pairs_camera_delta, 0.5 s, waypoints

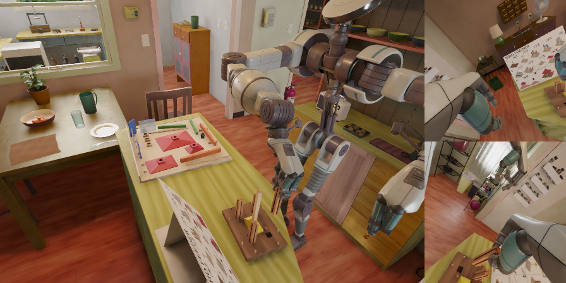R 217 157 778, -17 87 47, 28 50 -82, 4, tips 21 40 153, 24 73 155, 9 55 79. L 393 193 573, -3 83 56, 77 -34 54, 15, tips 21 -33 153, 23 -83 155, 8 -54 93. Base. Camera 822, 2 -83 -56

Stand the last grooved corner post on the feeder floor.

R: position x=-2 y=+86 z=+60 rotation rx=-0.2 ry=+0.1 rz=+0.0 grip=-4 thumb thumb_x=+3 thumb_y=+24 thumb_z=-8 index index_x=+4 index_y=-23 index_z=-9 middle middle_x=+0 middle_y=-1 middle_z=+0 | L: position x=+1 y=+1 z=+1 rotation rx=+0.1 ry=+0.0 rz=+0.0 grip=-1 thumb thumb_x=+0 thumb_y=+0 thumb_z=+0 index index_x=+0 index_y=+1 index_z=+0 middle middle_x=+0 middle_y=+0 middle_z=+0 | base forward=+0 left=-1 turn_left=+0.0
